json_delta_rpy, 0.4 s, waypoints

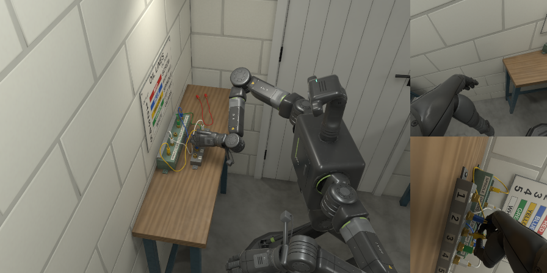R 452 -346 71, 26 -89 -38, 97 25 7, 0, tips 14 36 106, 18 58 107, 6 45 62, -10 43 55, -22 42 51. L 347 402 256, 0 -34 -94, -100 0 0, 96, tips 15 12 123, 21 -106 124, 4 -106 125, -13 -107 122, -28 -104 102. Base. Camera 522 955 1296, -6 -73 -69, -100 8 0

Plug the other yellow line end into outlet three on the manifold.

{"right": {"position": {"x": 0.4, "y": -0.2, "z": 3.1}, "rotation": {"roll": -0.3, "pitch": -0.1, "yaw": 0.2}, "thumb": {"thumb_x": 4.2, "thumb_y": 9.9, "thumb_z": -5.0}, "index": {"index_x": 2.3, "index_y": -10.0, "index_z": -5.0}, "middle": {"middle_x": 0.0, "middle_y": 0.0, "middle_z": 0.1}, "ring": {"ring_x": -0.4, "ring_y": -0.4, "ring_z": 0.2}, "little": {"little_x": 0.4, "little_y": 0.0, "little_z": 0.3}}, "left": {"position": {"x": -0.1, "y": 0.0, "z": 0.2}, "rotation": {"roll": 0.0, "pitch": -0.1, "yaw": 0.0}}, "base": {"forward": -0.1, "left": -0.1, "turn_left": 0.0}}
